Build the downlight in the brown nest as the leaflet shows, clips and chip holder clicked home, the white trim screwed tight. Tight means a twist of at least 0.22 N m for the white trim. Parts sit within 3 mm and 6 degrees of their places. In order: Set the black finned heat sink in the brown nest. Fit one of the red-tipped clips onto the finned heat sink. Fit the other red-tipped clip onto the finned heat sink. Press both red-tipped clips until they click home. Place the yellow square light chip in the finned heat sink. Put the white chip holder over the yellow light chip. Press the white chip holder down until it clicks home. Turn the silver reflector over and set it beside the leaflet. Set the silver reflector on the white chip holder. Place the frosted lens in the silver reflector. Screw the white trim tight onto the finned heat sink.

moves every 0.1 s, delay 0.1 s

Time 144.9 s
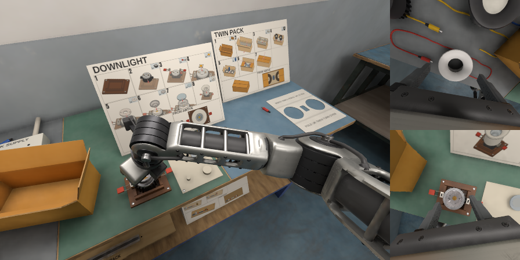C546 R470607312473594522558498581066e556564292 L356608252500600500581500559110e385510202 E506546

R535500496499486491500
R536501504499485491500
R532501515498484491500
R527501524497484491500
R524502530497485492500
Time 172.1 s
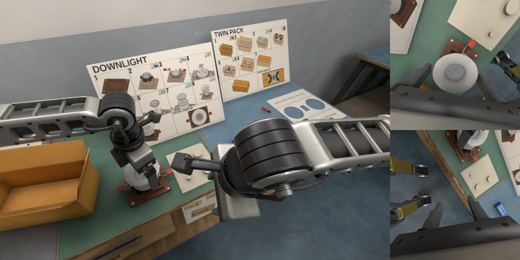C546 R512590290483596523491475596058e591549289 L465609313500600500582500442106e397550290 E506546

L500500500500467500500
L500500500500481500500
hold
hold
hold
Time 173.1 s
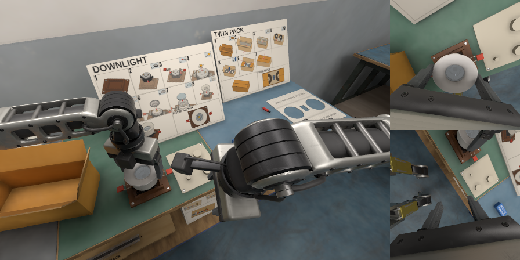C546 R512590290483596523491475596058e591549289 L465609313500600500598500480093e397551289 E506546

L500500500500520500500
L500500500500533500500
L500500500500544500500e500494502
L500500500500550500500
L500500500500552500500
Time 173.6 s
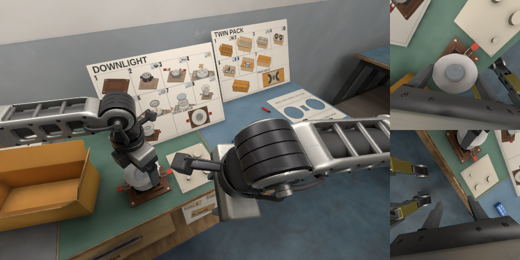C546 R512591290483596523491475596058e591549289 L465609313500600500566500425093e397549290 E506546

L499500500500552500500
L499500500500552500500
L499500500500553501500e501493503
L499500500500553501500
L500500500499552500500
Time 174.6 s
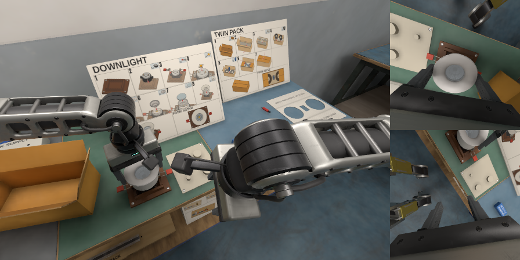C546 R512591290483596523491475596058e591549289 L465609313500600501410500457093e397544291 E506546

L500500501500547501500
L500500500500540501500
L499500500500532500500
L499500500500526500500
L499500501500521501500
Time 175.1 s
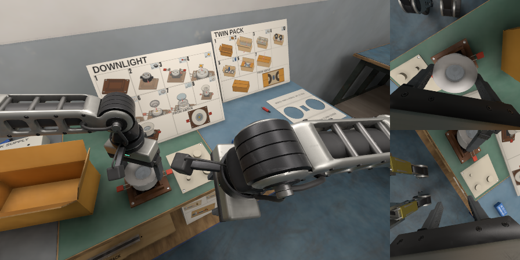C546 R512591290483596523491475596058e591549289 L465609313500600501406500534093e397542292 E506546

L500500501500518501500
L500500501500515501500
L500500501501512501500
L500500501501510501500
L499500501501508500500
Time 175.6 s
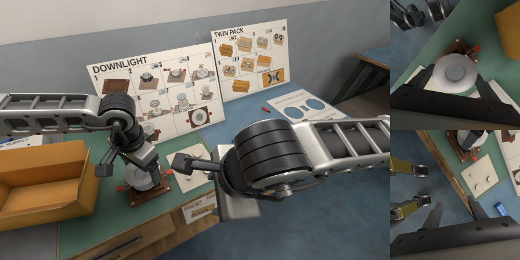C546 R512591290483596523491475596058e591549289 L465609313500600500417500556093e397541292 E506546

L499500501501507500500
L500500501501506501500
L500500501500506501500
L500500501501506501500
L500500501501506500500
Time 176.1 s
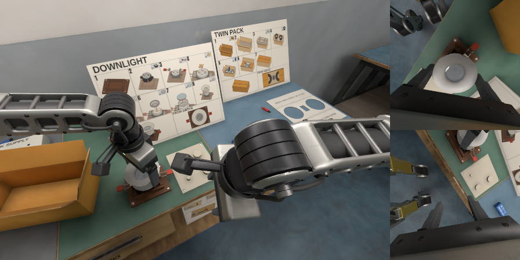C546 R512591290483596523491475596058e591549289 L465609313500600500422500562093e397541292 E506546

hold
hold
L499500500500498501500
L499500500500493501500
L499500500500493500500
hold
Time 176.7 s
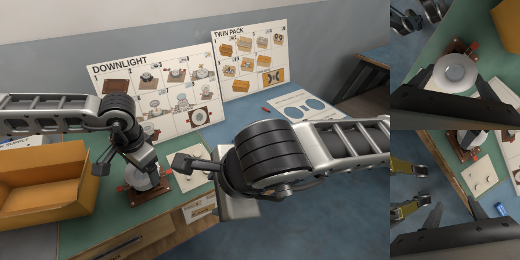C546 R512591290483596523491475596058e591549289 L465609313500600500419500558093e397541292 E506546

L500500500
hold
L500500500500499501513
hold
L500500500500500500500
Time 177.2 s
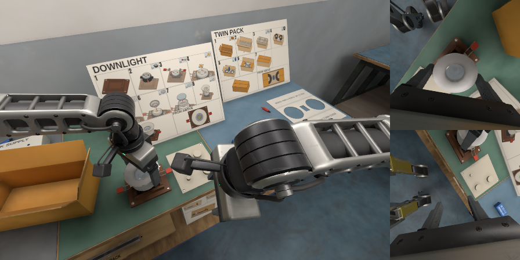C546 R512591290483596523491475596058e591549289 L465609313500600500417499557106e398541292 E506546

hold
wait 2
L500488500
L498475499501500500500
L490464497506500500500
L482460494511500499500e477478479
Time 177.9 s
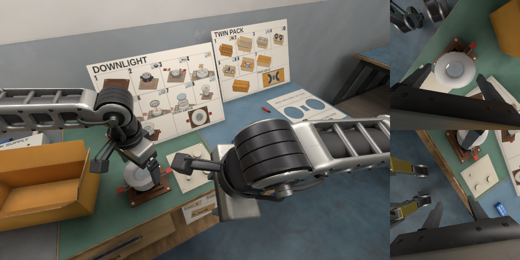C546 R512591290483596523491475596058e591549289 L465604313500600501418499557106e396539292 E506546

L476457492514500499500
L475458491514500499500
L480466492512500499500
L485476494508500499500
L492488498504500500500
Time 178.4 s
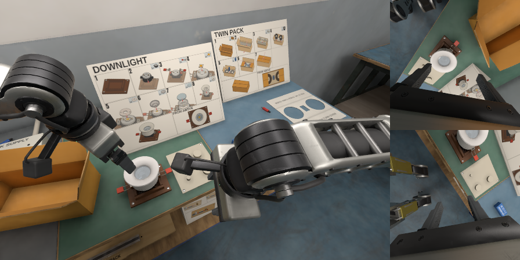C546 R512591290483596523491475596058e591550289 L453581309502597526418487555106e382529274 E506546

hold
hold
hold
hold
hold
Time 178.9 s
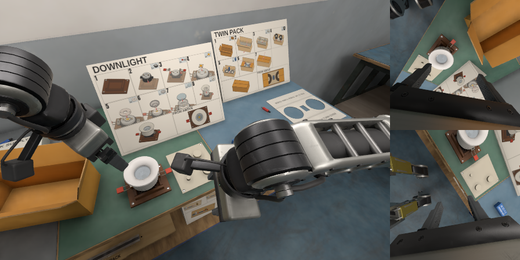C546 R512591290483596523491475596058e591549289 L452579309502596528418486555106e381529273 E506546

hold
hold
hold
hold
hold
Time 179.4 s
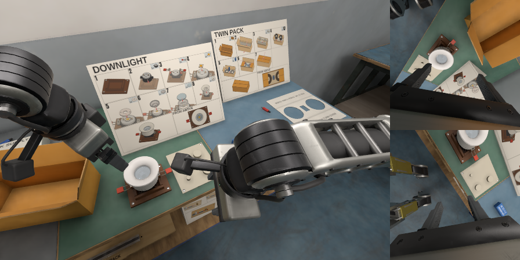C546 R512591290483596523491475596058e591549289 L452580309502596528418486555106e381529273 E506546

done
